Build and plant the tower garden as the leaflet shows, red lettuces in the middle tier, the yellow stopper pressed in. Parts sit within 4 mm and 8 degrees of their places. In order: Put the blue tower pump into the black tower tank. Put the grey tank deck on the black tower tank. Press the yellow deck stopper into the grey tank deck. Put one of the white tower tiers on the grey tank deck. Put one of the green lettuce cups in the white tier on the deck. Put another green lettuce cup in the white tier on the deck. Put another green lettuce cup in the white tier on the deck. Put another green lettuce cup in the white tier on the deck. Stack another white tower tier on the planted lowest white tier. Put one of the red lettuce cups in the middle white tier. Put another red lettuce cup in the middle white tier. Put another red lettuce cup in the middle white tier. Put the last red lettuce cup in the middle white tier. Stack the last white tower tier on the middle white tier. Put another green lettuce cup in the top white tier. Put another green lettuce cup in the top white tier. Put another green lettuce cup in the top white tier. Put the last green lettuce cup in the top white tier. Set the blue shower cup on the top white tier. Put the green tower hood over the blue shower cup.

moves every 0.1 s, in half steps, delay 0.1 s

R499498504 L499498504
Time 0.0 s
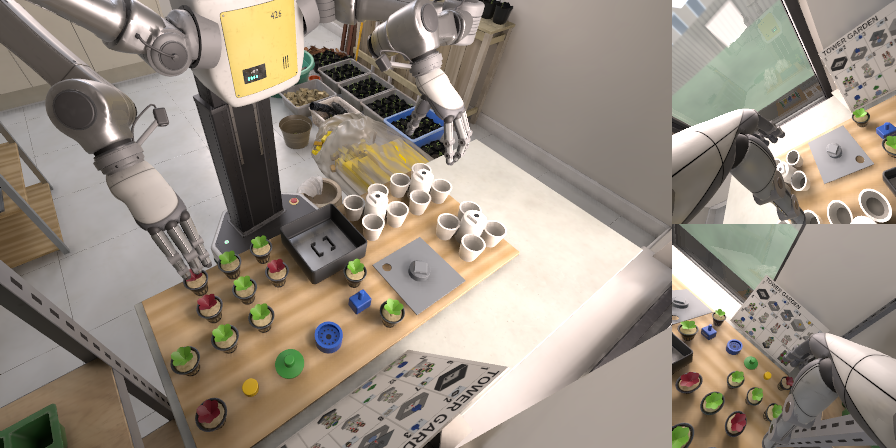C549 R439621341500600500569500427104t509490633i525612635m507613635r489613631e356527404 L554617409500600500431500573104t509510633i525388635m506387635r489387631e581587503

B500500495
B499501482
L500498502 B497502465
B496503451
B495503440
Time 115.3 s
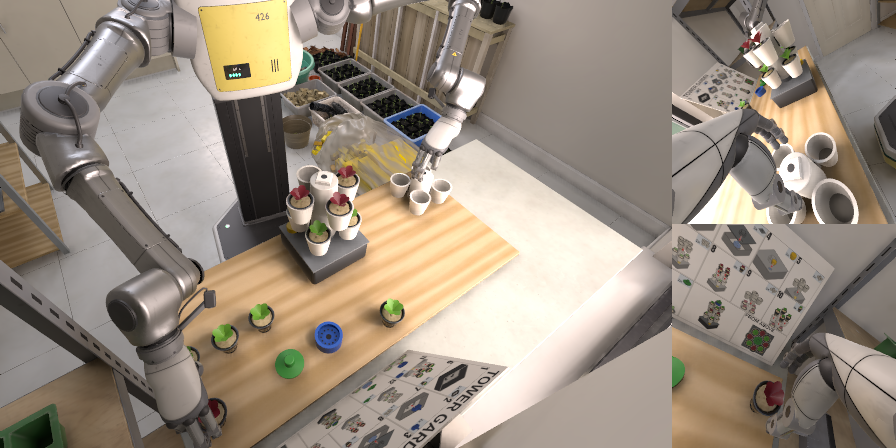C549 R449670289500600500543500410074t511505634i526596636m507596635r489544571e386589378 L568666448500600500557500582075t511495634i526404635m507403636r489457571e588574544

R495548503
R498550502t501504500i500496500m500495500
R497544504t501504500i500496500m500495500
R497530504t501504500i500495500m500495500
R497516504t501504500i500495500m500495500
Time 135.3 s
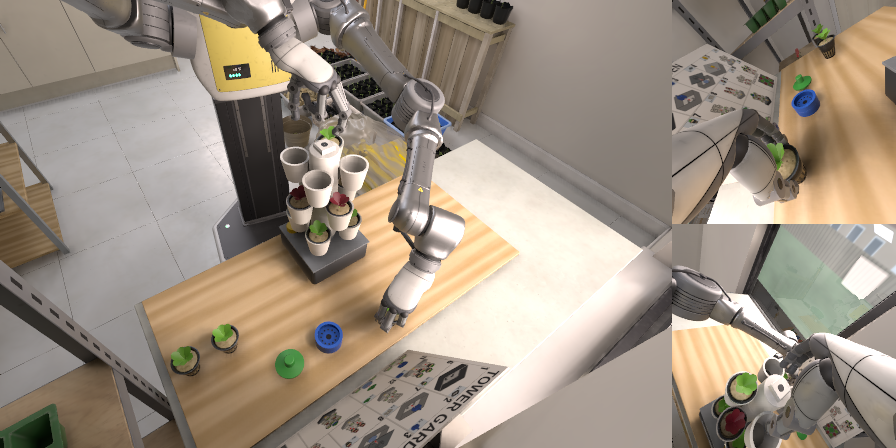C549 R492598397500600500589500454075t511505634i526596636m507596636r489544570e381529396 L537684342500600500557500582042t513481634i526423636m507422636r489457571e552617448

R442528413498514500500e453528490 L497494504t501488498i499503499m500505498r500500497
R445536416500514502500 L499482504t501488498i499504499m500505498
R447540418500514502500 L499464504t501489498i499506499m500506498r500500497
R447546420498516500500 L499436504t500490499r500500497e513464496
R446550422498516500500 L497412504500498500500t500490499r500500497
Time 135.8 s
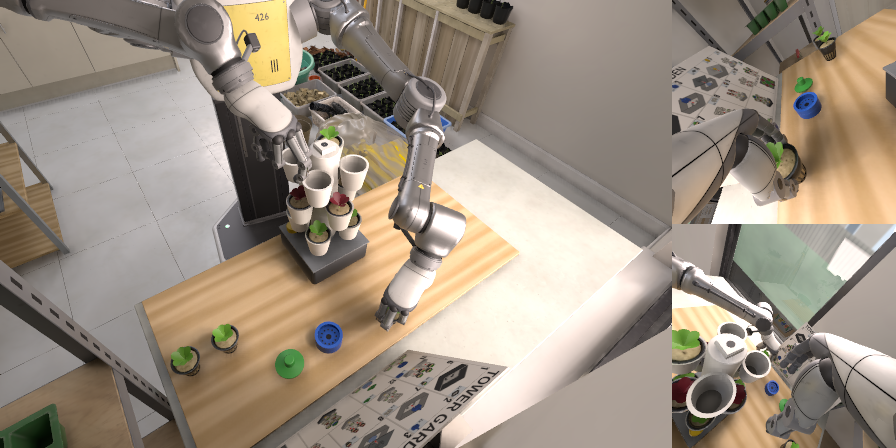C549 R475607370500600501581500441074t511506634i526596636m507596636r489544571e365540393 L537679342500600500557500582039t514478633i526423635m507423635r489457568e555613449

R448554424498514500500 L497396504500496500500t500490499r500500497
R452558425498514500500 L497390508502496500500t500489499r500499497
R454562427500514500500e488542486 L496388511502496500500t500489498r500499497
R453566429500514500500e494538487 L493388517500494500500t500489498r500499497
R456568434498514500500 L490390525500494502500t500489498r500499498
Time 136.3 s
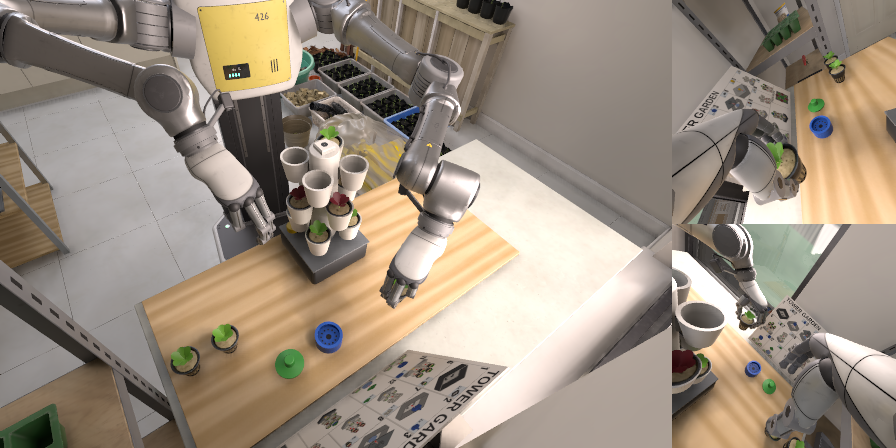C549 R463622351500600501573500432074t511506634i526596636m507596636r489544571e360548390 L536654343501600500555500584039t514478634i525423635m507423635r489456563e561601451

R458572438498514500500 L486392532500494502500t500490499r500499498e522444514
R461578441498514500500 L481396539502494500500t500490499r500498499e521442520
R465582445498514500500 L476402549502494500500t500490498e522450524
R468588452498514500500 L472408558t500489498m500506499e524452528
R472592459498514500500 L469414566500496500500t500489498e523458530
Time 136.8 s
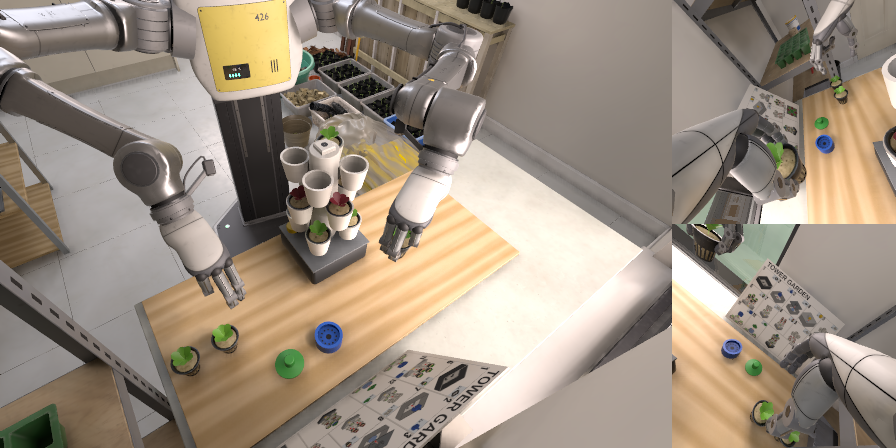C549 R451643333500600500564500423074t511506634i526596636m507596636r489544571e358561387 L532626352501600500549500587039t514478634i525423635m507423635r489454560e569586458

R481594470498510500500 L463422573502494500500t500490498e523462534
R489592482498506500500 L460432580502494502500t500490498e522466536
R495570493 L457444588502494502500t499490498e522470538
R500546500 L454454594t499489498i500506499e522474540
R501522504 L454468594502496500500t499489498e518476538
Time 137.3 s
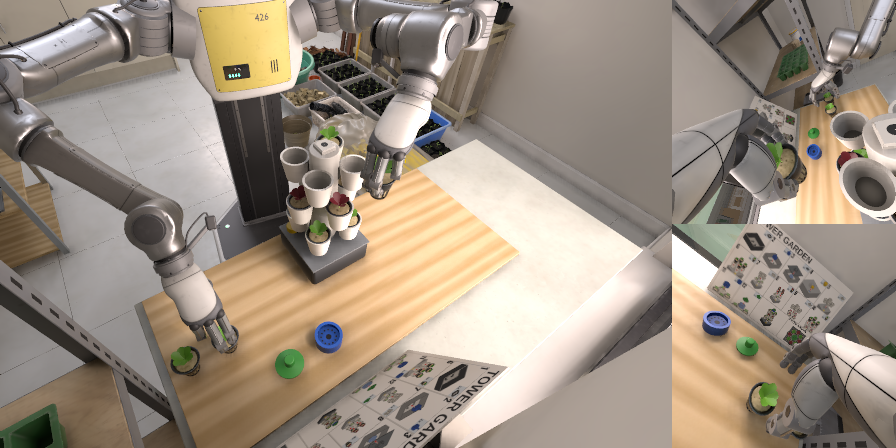C549 R446668325500600500557500418074t511506634i526596636m507596636r489544571e360579383 L520605374501600499544501590039t514478634i525423635m507423635r489453560e578574472

L457482586t499489498
R502498502500500500500 L469500562502498502500t499489498
L481516537t499489498
L491534519t499489498
L497544508t499489498
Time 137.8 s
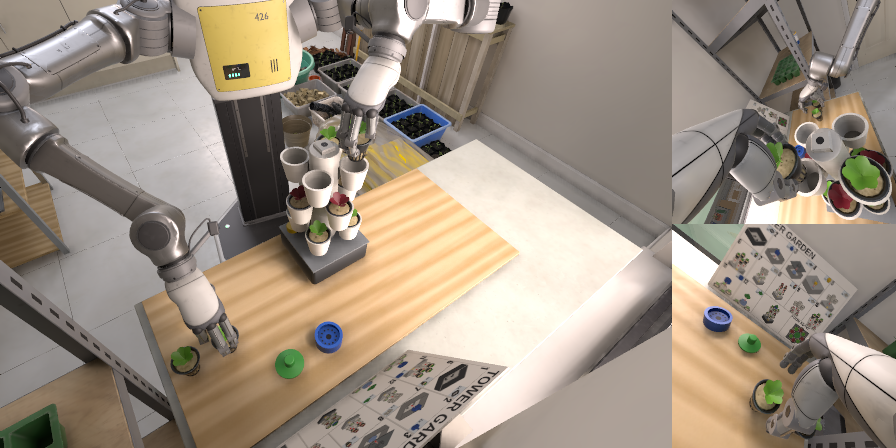C549 R447670325500600500557500418074t511506634i526596636m507596636r489544571e360580382 L512603391500600499542501591039t514478634i526424635m507423635r489453560e581572479

L500542502t499489498
L500536502t499489498
L497520504t499489498
Lt499489498
L500498502t499490498
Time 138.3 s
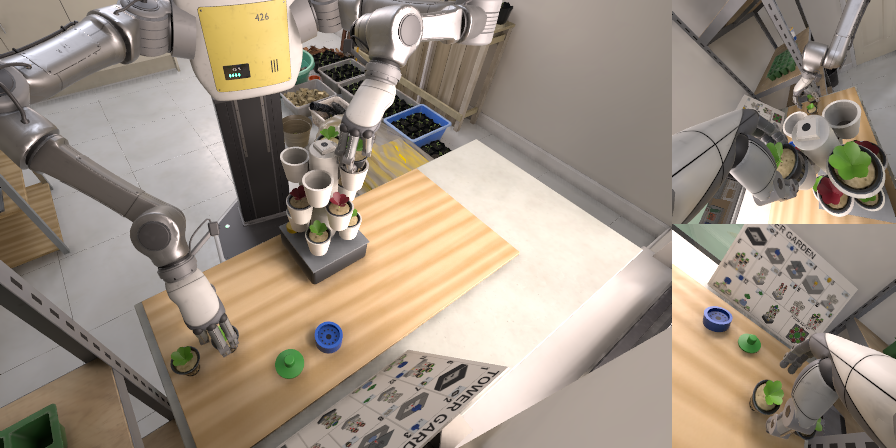C549 R447670325500600500557500418074t511506634i526596636m507596636r489544571e360580382 L512613391500600500542500591039t514478634i526424635m507423635r489453560e582578479

Lt499490498
Lt499489498
Lt499489499i499505499
Lt499489499
L502498502t499489498
Lt499489498
Lt499489498
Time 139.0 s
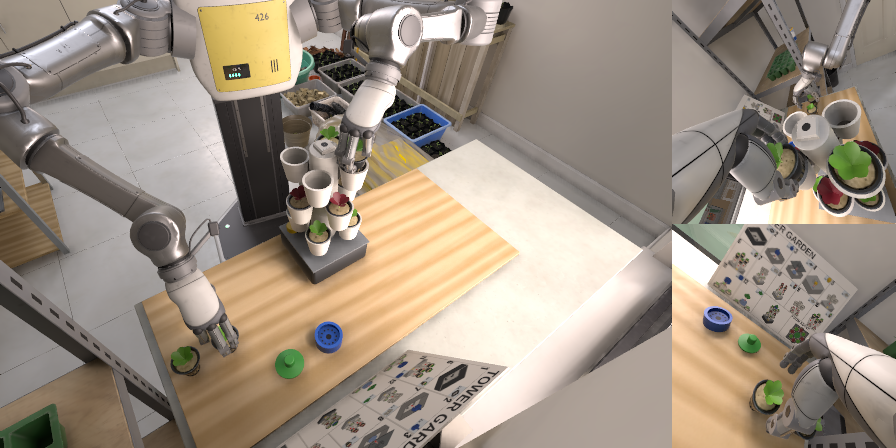C549 R447670325500600500557500418074t511506634i526596636m507596636r489544571e360580383 L512613391500600500542500591039t514478634i526424635m507423635r489453560e582578479

Lt499489498
Lt499489498
L498498500t499489498
L497498493t499489498
L497498491t499489498
Lt499489498
Lt499489498
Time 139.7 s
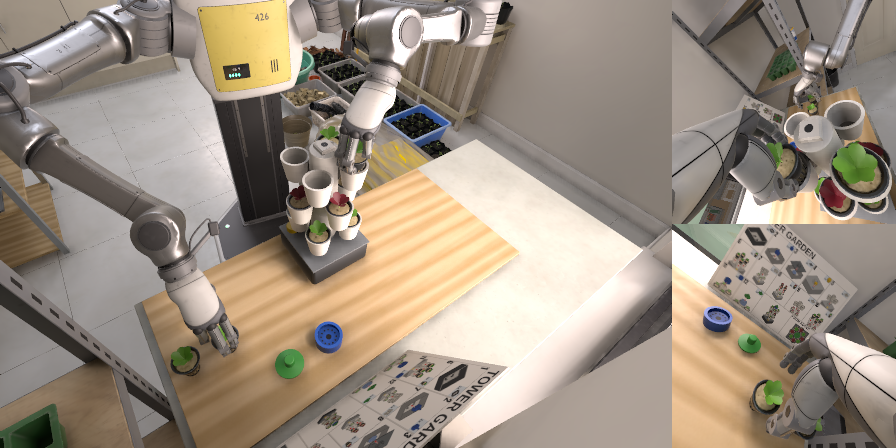C549 R447670325500600500557500418074t511506634i526596636m507596636r489544571e360580383 L512613390500600500542500591039t514478634i526424635m507423636r489453560e582578478

Lt499489498
Lt499489498
R500508502t500503500i500499500m500497500 L500500502t499495499i499503499m500503499
R500524502t501504500i500498500m500495500 L500502502t500501500i500501500m500501500
R500540502t501504500 Li500499500m500499500
R498550502t501504500i500497500m500495500
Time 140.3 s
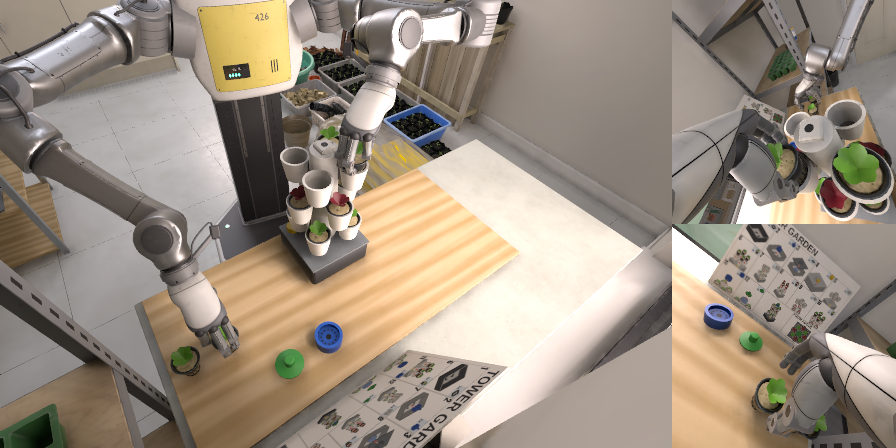C549 R447675325500600500557500418068t512509634i526595636m507592636r489544571e360584382 L512614390500600500542500591041t514480634i526423635m507423636r489453560e582578478

R497548504t501504500m500495500 Lt500500499i500498500m500498500
R499538504t501504500i500497500m500495500 Lt500501500
R500522502t501504500i500497500m500494500 L499488504t499505500i500495500m500495500
Rt501504500i500497499m500494499 L499476504t499508501i500491500m500491500r500502505
R500500502t501504500i500497499m500494499 L500462502t498510500i500488500m500488499r500503507
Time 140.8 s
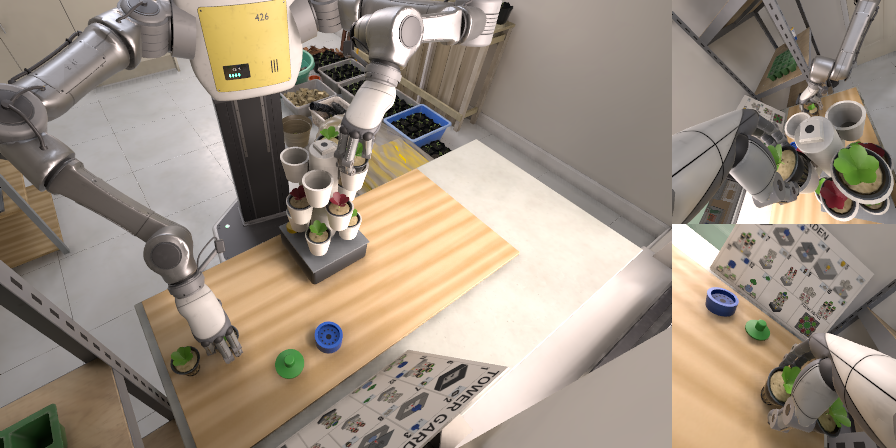C549 R447684325500600500557500418056t513515634i526590636m507583636r489544571e361592382 L512611390500600500542500591052t513485634i526417635m507417636r489454561e581577478

Rt501504500i500496500m500494500 L500446502t499508500i499490500m500490500r500503507
Rt501504500i500495500 L509444506r500501506
Rt501504500i500495500m500495500 L522456512t500501500m500498500
Rt501504500i500495500m500495500 L545476520t500499500
Rt500499500i500495500m500499500 L572500528r500500501e523496557
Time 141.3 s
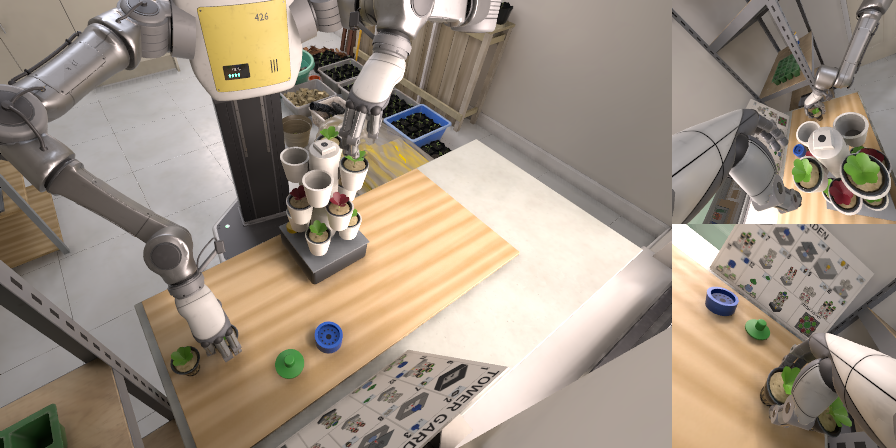C549 R447684325500600500557500418045t513520634i526584635m507577636r489544571e361592382 L515600391500600500542500591069t512492634i525407635m507407636r489456570e581572479

Ri500495500 L589520535r500500501
Ri500495500 L595532538
Ri500495500 L593538538
Ri500495500 L591540536
R500490502t500501500i499500500m500499500 L587542535
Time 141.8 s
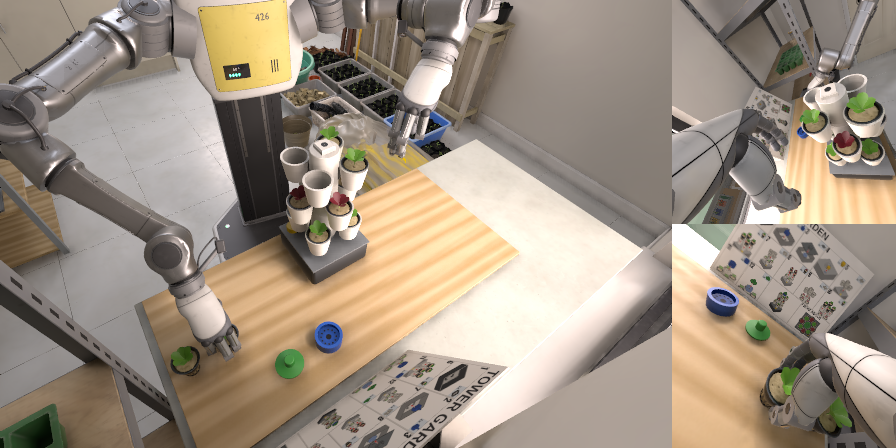C549 R447684325500600500557500418043t513518634i526577635m507577636r489544571e361592382 L540608400500600499542501591068t512491634i525407635m507407635r489456571e588573499

R500476502t501506500i500499500m500497499r500500499 L583544534502500498500
R500454502t501511498i499497499m500495498r500500497e502464498 L572538530
R499430504t501513498i500495499m500494498e500442500 L555528523
R501410506500498500500t500511498i499494498r500500497e497430504 L532516516
R506398511500496500500t500510499i499493499m500493499r500500497
